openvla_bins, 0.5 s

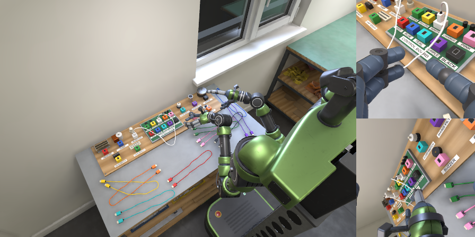R 226 -114 1304, -69 10 72, 64 55 54, 126, tips 0 -75 145, 12 74 146, -12 74 146. L 55 20 1329, -90 23 38, 17 -62 77, 23, tips 0 20 145, 12 -20 147, -12 -20 147. Base. Camera 1995, -2 -61 -79

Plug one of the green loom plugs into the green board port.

128 128 128 128 128 128 255 128 128 128 128 128 128 128 128 128 128 128 128 128 128 128 48 128 128 128 128 128 128 128 128 128 128 75 128
